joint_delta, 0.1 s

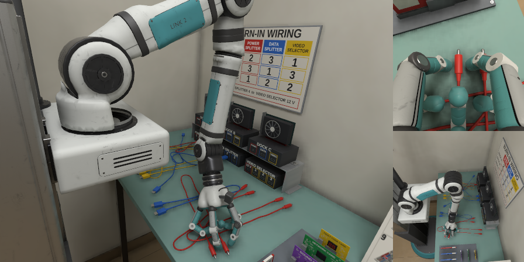R joints 1 55 133 -87 34 -21, 308 -144 804, -17 -55 -82, -37 81 -46, 35, tips 0 -28 145, 29 -10 146, 16 22 108, 12 -17 93, -25 -8 108. Torso joints 780. Base. Camera -40 -470 1305, 55 75 -36, 82 -58 6

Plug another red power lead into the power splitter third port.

R499503500496500505501t500500501i500501500m500500500r500500500l500499501 B500500500
